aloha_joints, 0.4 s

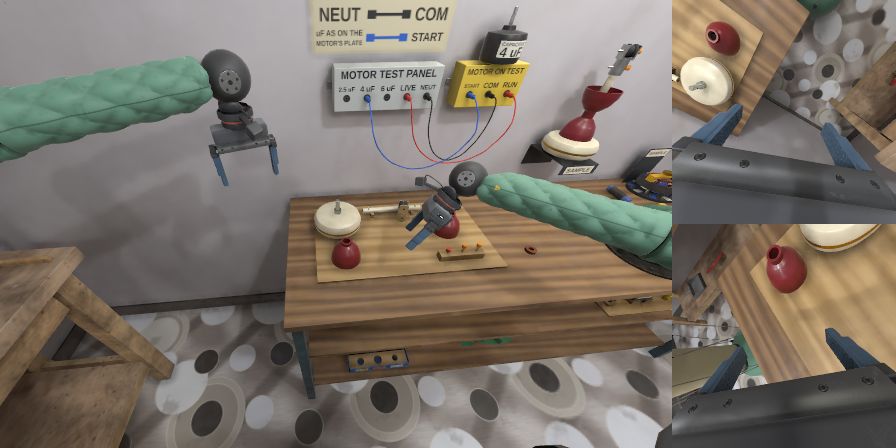R joints 60 68 -69 117 -75 68 -24, 646 -277 151, -6 56 -83, 90 -33 -30, 110. L joints 97 44 -87 113 97 -95 89, 705 141 342, 0 0 -100, -34 94 0, 110. Torso joints 700. Base. Head -6 41. Camera 147 -11 666, 74 -7 -67, -10 -99 0
[1.700, 0.770, -1.522, 1.966, 1.700, -1.661, 1.548, 1.00, 1.054, 1.185, -1.200, 2.036, -1.313, 1.180, -0.418, 1.00, 0.700, 0.000, 0.000, 0.000, -0.100, 0.724]

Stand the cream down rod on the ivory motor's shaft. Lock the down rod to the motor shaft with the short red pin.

[1.701, 0.770, -1.522, 1.966, 1.701, -1.662, 1.548, 1.00, 1.186, 1.173, -1.340, 2.033, -1.460, 1.319, -0.436, 1.00, 0.699, 0.000, 0.000, 0.000, -0.101, 0.724]
